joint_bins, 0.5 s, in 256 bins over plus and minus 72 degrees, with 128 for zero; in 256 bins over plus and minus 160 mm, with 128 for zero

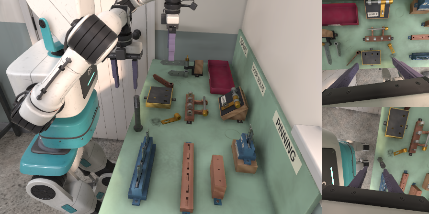R joints 138 10 -95 105 -43 82 6, 273 25 1080, 1 0 -100, 99 -11 1, 60. L joints 130 40 -100 86 119 -108 47, 449 232 1134, 0 0 -100, 0 -100 0, 128. Torso joints 311. Base. Camera 401 -770 1545, 1 81 -58, 100 0 2

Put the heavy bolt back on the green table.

128 128 129 128 128 128 129 120 128 128 128 128 128 128 128 255 128 128 128 128
